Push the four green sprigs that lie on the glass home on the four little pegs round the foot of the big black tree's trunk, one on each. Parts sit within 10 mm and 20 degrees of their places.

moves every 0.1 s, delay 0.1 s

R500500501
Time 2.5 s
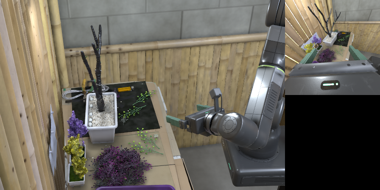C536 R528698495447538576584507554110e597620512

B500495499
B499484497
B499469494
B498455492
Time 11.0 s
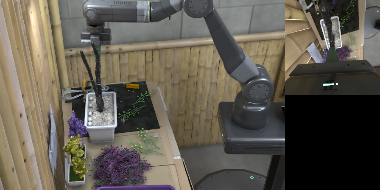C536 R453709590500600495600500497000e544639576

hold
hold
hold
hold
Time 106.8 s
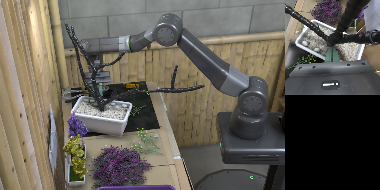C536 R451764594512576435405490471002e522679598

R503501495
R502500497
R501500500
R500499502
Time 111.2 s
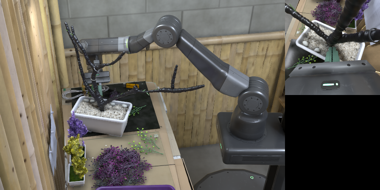C536 R450764594513574434405491471002e521681599

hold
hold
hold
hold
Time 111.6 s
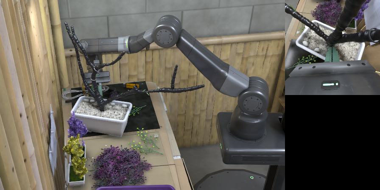C536 R450764594513574434405491471002e521681599

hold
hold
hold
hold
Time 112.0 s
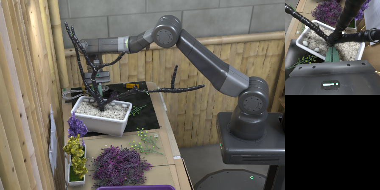C536 R450764594513574434405491471002e521681599

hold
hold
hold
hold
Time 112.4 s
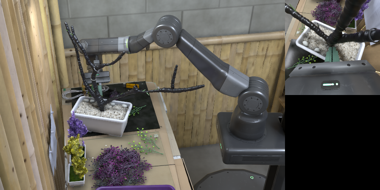C536 R450764594513574434405491471002e521681599

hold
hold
R500499502
R501499500501500501511
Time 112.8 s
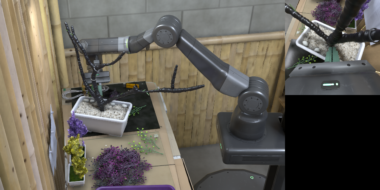C536 R450764594513574434405491471002e521681599

hold
hold
hold
hold
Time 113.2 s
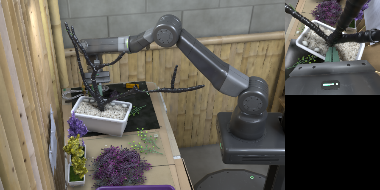C536 R450764594513575435405491471008e521680598

hold
R501497500
R500488505
R498476512501500500519
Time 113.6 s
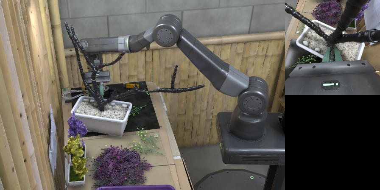C536 R450763594513575435405491471013e521680598

R498467517
R501464519501497501500
R512476519503488505500
R524492518506479508500
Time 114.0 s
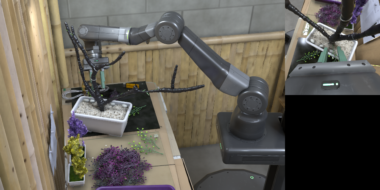C536 R450749602514576437406490466032e523678601

R530506515508475509500
R531514511508474509500
R531517510507473508500
R530517510507472507500
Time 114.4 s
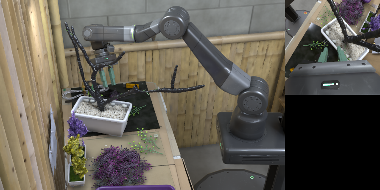C536 R463753609524585453427483433032e528672599

R530517510507472507500
R529517511507472507500
R529516511506472506500
R528516511506472505500
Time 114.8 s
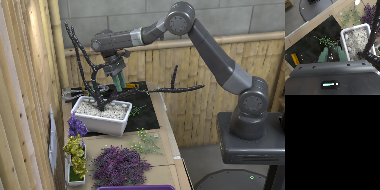C536 R476761614530592473464485408032e533665595

R527515511506472505500
R527515511505472504500
R526515511505472504500
R525515511505472504500
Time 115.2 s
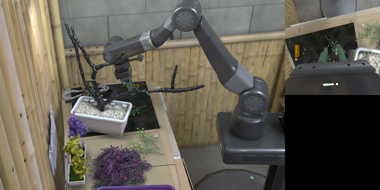C536 R488768619531595494506492401032e538660591

R525515510504473503500
R523515509504475502500
R517520507503480502500
R512524504502486502500
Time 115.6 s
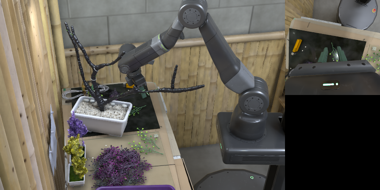C536 R498775623526596511545498410032e543655589

R507525502501492501500
R503521500
R501512499
hold
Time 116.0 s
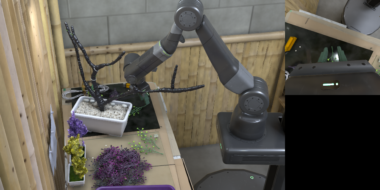C536 R500786624523596514554500416032e540658589

hold
hold
hold
hold
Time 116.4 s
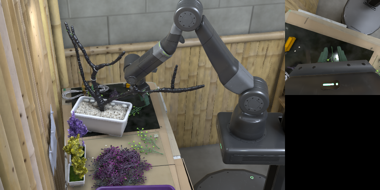C536 R500786624523596514553500415032e539658589

hold
hold
hold
R500500500500500500483
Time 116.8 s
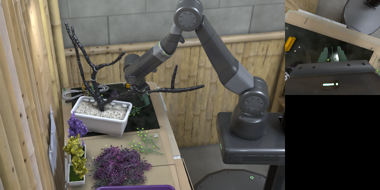C536 R500786624523596514553500415032e539658589

R500501500
R501503500
R501505501
R500505501
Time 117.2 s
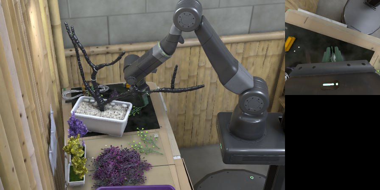C536 R500787624523596514553500415015e538659589

R500505501
R501505501
R501505500
R500504500
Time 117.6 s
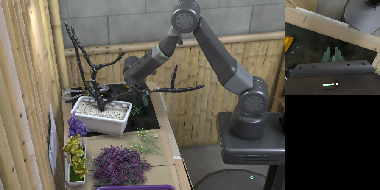C536 R499789625523596514553500415015e537660590

R500503500
R501502500
R501502499
R501502499
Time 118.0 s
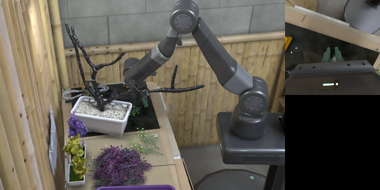C536 R499791625523596514553500415015e536661590

R501502500
R501501500
R501502500
R501503500
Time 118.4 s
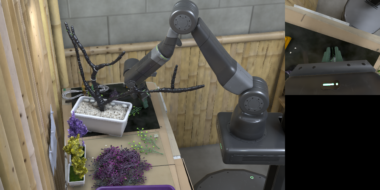C536 R499792624523596514553500415014e535662590

R501499500
hold
hold
hold
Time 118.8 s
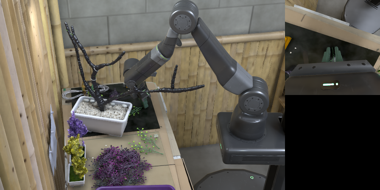C536 R499792625523596514553500415015e535662590

hold
hold
R501499499500500500485
hold
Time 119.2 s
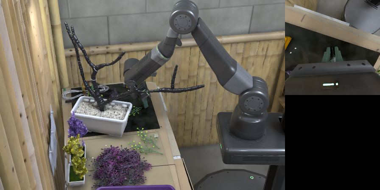C536 R499792625523596514553500415015e535662590

hold
R500500500
hold
hold
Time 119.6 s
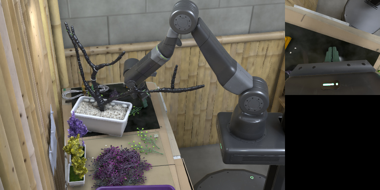C536 R499792624523596514553500415002e535662590

R501500500500504500500
R501500499500512500500
R502500498500520500500
R502500497500527499500
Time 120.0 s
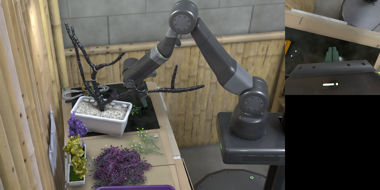C536 R499791624525596512542500409002e535662591

R501499497501531492500
R500499497502533480500
R500498497500532471500
R499498498497531467500
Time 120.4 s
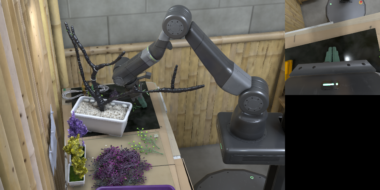C536 R500791623546589498497499400002e529669594

R499498499494528471500
R500498499494525481500
R501498499496519490500
R502496499498509496500
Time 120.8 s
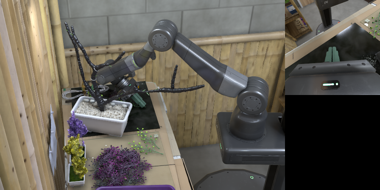C536 R499790623568566468457500410002e518688604

R501492499
R501486499500500500500
R501487500
R500493500
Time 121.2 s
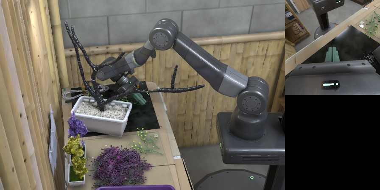C536 R499786623568564464453500412002e519688606

R500498499
hold
hold
hold
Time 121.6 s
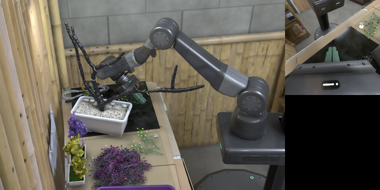C536 R499785623568564464453500412002e519687606

hold
hold
hold
hold
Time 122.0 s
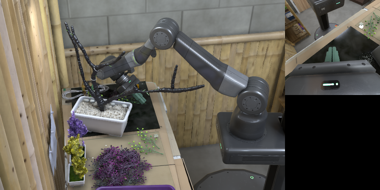C536 R499785623568564464453500412002e519687606

hold
R501485499500501500500
R499473498501503500500
R495473494504511501500
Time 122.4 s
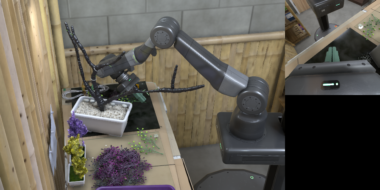C536 R499781622567564463452500412002e520686606

R490481489506520502500
R487486486508526502500
R484488485508528502500
R483488485507529502500
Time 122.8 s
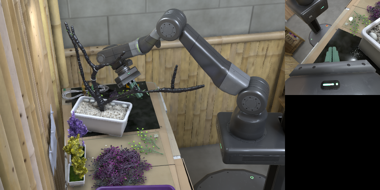C536 R495774619555569453431506428002e526677606

R483488485507530501500
R483487486506530500500
R483487486505530500500
R482487487505530500500
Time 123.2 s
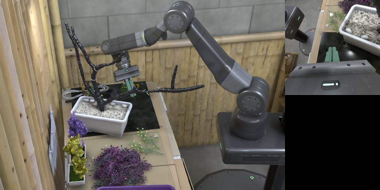C536 R486768612527576441405511471002e532669606

R482487487505530499500
R482488487504530498500
R482488488503530498500
R483488488503530499500
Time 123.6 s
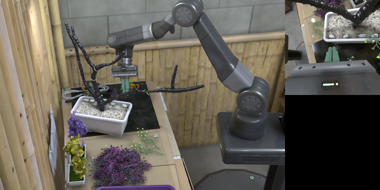C536 R477763606501580439402514517002e540661603

R483488488502529499500
R483488489501530499500
R483489490500530499500
R485490489499528500500
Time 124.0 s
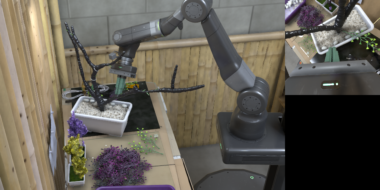C536 R470759602479581445417515554002e547654597

R486494490499525501500
R487505490499518501500
R487515489499510500500
R489517490
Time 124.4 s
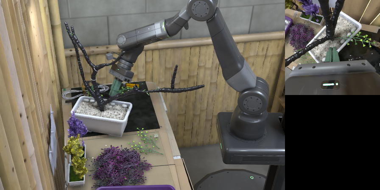C536 R463759597460580456443516581002e551650592

R493513492500501500500
R498506496
R500501499
hold
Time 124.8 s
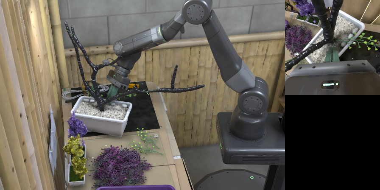C536 R460763594459580456445517582002e547653591

hold
hold
hold
hold
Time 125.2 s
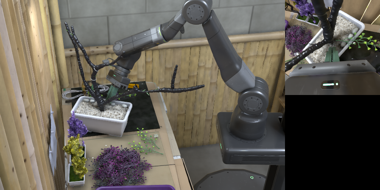C536 R460763595459580456445517582002e547653591

hold
hold
hold
hold
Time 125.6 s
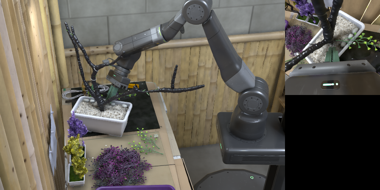C536 R460763595459580456445517582002e547653591

hold
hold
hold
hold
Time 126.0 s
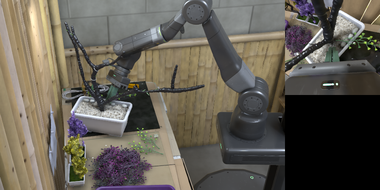C536 R460763595459580456445517582002e547653591

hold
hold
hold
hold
